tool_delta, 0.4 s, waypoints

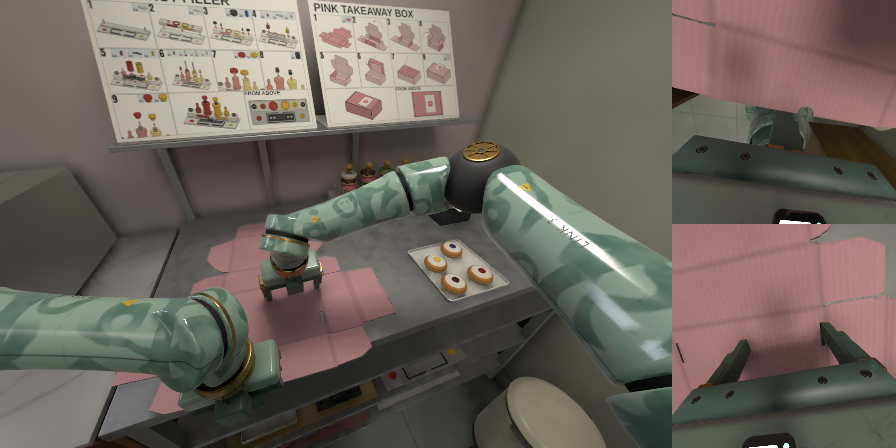R -100 427 343, -10 96 26, 95 1 33, 100. L -126 425 131, 5 100 6, 96 -6 26, 0. Base. Head -18 35. Camera 443, 0 57 82, 100 0 0

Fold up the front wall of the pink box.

R495501513500498500501 L543490460471501499500 B500500500
